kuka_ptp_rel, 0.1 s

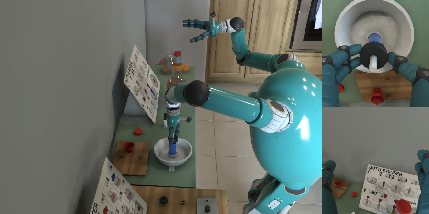R joints 67 49 3 130 52 -75 110, 522 -137 491, 83 55 -7, 55 -82 16, 126, tips 0 -75 146, 12 74 147, -12 74 147. L joints 131 63 -126 109 -68 54 155, 461 209 115, 0 0 -100, -18 98 0, 37, tips 0 26 145, 12 -28 147, -12 -28 146. Torso joints 452. Base. Camera -62 1506 1269, 34 -75 -57, -91 -40 -1

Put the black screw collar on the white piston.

L: PTP_REL {A1 -0.31, A2 -0.14, A3 -0.07, A4 -0.09, A5 -0.21, A6 -0.29, A7 0.06}
L: GRIP(22.0)
